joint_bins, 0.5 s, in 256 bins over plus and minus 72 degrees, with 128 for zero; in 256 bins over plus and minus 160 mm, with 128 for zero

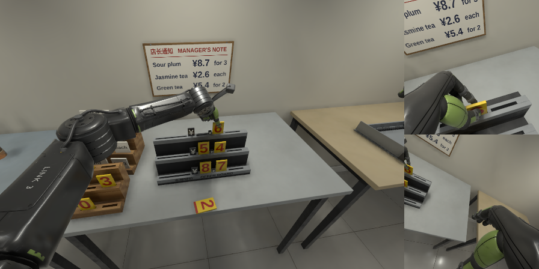R joints 139 67 -92 102 -83 98 -144, 412 -338 474, 0 0 -100, 100 0 0, 96, tips 15 -12 123, 21 106 124, 4 106 125, -13 107 122, -28 104 102. L joints 90 18 -89 67 56 -58 89, 697 35 218, 19 -40 -90, -93 -37 -3, 2, tips 15 -32 125, 16 -54 126, 7 -45 64, -10 -42 57, -22 -41 52. Torso joints 471. Base. Head 9 37. Camera 110 11 604, 79 12 -61, 15 -99 0

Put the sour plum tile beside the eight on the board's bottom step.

128 129 128 129 128 128 128 255 128 128 128 128 128 128 128 128 128 128 128 128 128 128 128 134 132 130 133 133 122 126 43 128 131 128 127 120 128 127 128 134 128 129 132 128 130 132 130 128 128 128 128 128
